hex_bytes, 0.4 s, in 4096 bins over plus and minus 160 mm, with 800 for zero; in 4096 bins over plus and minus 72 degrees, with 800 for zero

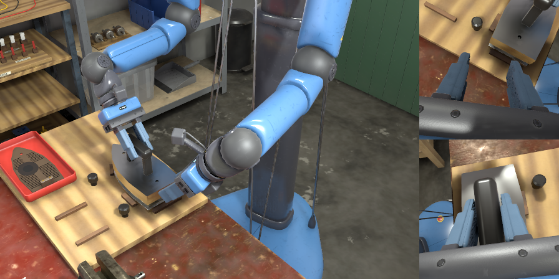R -174 719 936, 45 72 -53, -76 -1 -65, 32. L -83 705 792, -60 72 35, 50 0 86, 51. Base. Camera 1623, -1 59 81, 100 1 0

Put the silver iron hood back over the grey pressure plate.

7FA80581E800800800FEF80080080080080080075D800800800
